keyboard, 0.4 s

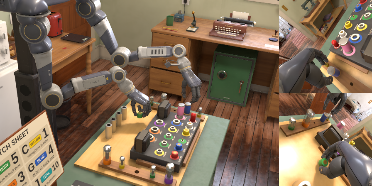R 52 849 1419, 0 100 0, 100 0 0, 22, tips 15 27 125, 24 63 126, 6 64 125, -10 40 66, -21 39 59. L 291 801 1512, 0 100 0, -63 0 78, 44, tips 15 -17 125, 24 -76 125, 6 -76 125, -10 -40 66, -21 -39 60. Base. Camera 1754, 3 46 89, 100 -6 0

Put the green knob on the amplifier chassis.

R> d37 r58 s40 e4 x16 thumb 0 4 -1 index -1 -3 -1 middle 0 -1 -1 ring 0 0 -5 little 1 0 -4 L> d1 f3 x1
